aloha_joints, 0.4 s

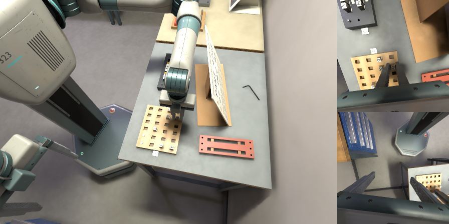R joints 101 58 -76 138 -69 101 -97, 393 -261 1074, 0 0 -100, 0 100 0, 128. L joints 81 34 -95 109 80 -83 1, 557 136 839, 0 0 -100, 97 26 0, 22. Torso joints 687. Base. Camera 701 -162 1540, -24 38 -89, 89 44 -5
[1.422, 0.594, -1.655, 1.897, 1.397, -1.449, 0.009, 0.17, 1.769, 1.004, -1.335, 2.410, -1.196, 1.755, -1.687, 1.00, 0.687, 0.000, 0.000, 0.000]

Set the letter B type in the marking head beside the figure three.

[1.413, 0.593, -1.658, 1.894, 1.387, -1.443, 0.008, 0.17, 1.769, 1.004, -1.335, 2.410, -1.196, 1.755, -1.687, 1.00, 0.687, 0.000, 0.000, 0.000]
